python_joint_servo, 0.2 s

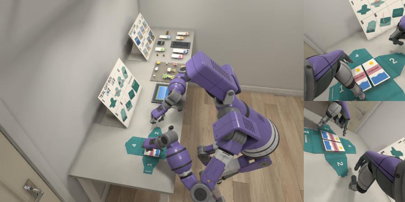R joints 92 49 -70 134 37 -74 48, 473 -74 35, 16 -2 -99, 84 52 12, 9, tips 17 29 106, 18 63 108, 6 43 74, -10 40 66. L joints 69 45 -33 130 44 -89 49, 490 133 51, -1 -16 -99, -99 14 -1, 71, tips 15 12 123, 15 -105 124, 7 -44 67, -10 -41 60. Torso joints 315. Base. Camera 398 848 1163, 8 -70 -71, -100 -6 -4
right.servo_j([1.613, 0.861, -1.214, 2.337, 0.638, -1.299, 0.829])
right.gripper.move(0.009)
right.move_thumb(0.017, 0.029, 0.106)
right.move_index(0.018, 0.063, 0.108)
right.move_middle(0.006, 0.043, 0.074)
right.move_ring(-0.010, 0.040, 0.066)
left.servo_j([1.213, 0.779, -0.582, 2.263, 0.760, -1.556, 0.850])
left.gripper.move(0.071)
left.move_thumb(0.015, 0.012, 0.123)
left.move_index(0.015, -0.105, 0.124)
left.move_middle(0.007, -0.044, 0.067)
left.move_ring(-0.010, -0.041, 0.060)
torso.move(0.315)
base.move(0.000, 0.000, 0.000)

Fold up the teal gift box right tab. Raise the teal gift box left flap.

right.gripper.move(0.010)
right.move_thumb(0.017, 0.029, 0.107)
right.move_index(0.018, 0.065, 0.108)
right.move_middle(0.005, 0.043, 0.074)
right.move_ring(-0.010, 0.040, 0.067)
left.servo_j([1.224, 0.776, -0.580, 2.264, 0.769, -1.568, 0.851])
left.gripper.move(0.072)
left.move_middle(0.007, -0.044, 0.073)
left.move_ring(-0.010, -0.040, 0.064)
